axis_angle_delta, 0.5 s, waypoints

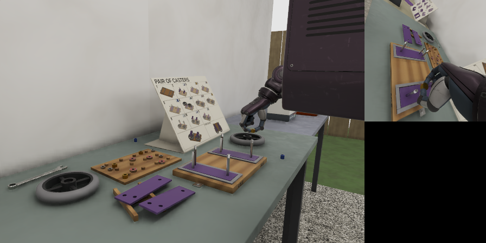R 373 -243 105, 0 0 -100, 50 86 0, 5, tips 14 26 90, 16 49 91, 5 38 54, -8 35 48, -18 35 44. Base. Camera -86 433 307, 75 -63 -21, -64 -77 1

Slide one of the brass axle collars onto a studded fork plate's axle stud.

position: -0.1 0.0 -2.7; rotation: 0.07 -1.00 -0.02 2.1; gripper: 0.0; thumb: 0.1 0.4 -0.2; index: 0.1 -0.4 -0.2; middle: 0.0 0.0 0.0; ring: 0.0 0.0 0.0; little: 0.0 0.0 0.0
